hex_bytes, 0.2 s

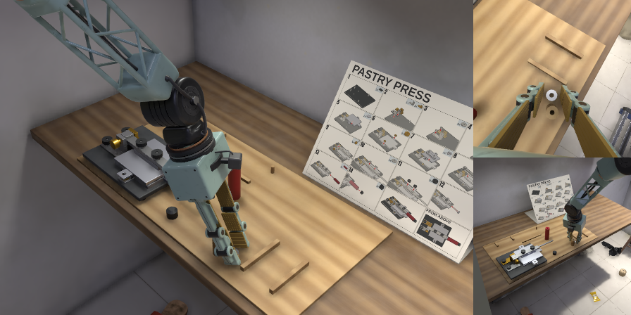R -3 807 773, 32 94 -12, -37 0 -93, 39. Base. Camera 844, 0 60 80, 100 0 0

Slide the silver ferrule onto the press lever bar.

800800800800800800C68800800800
